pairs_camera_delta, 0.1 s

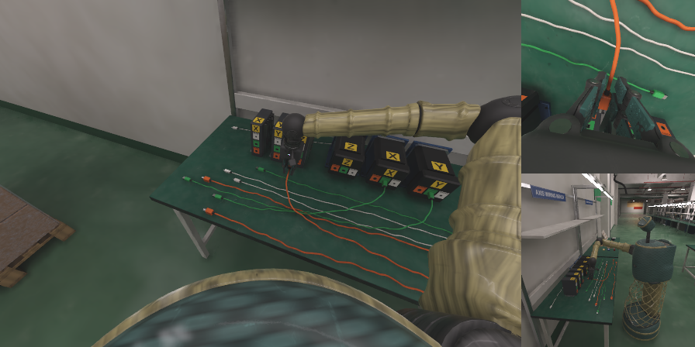R 126 -25 823, 5 57 82, -93 -26 25, 18. Base. Head -8 47. Camera 679, 0 -68 -73

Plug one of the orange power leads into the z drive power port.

position x=+26 y=+8 z=+30 rotation rx=+0.0 ry=+1.0 rz=+1.1 grip=-18 | base forward=+0 left=+0 turn_left=+0.0
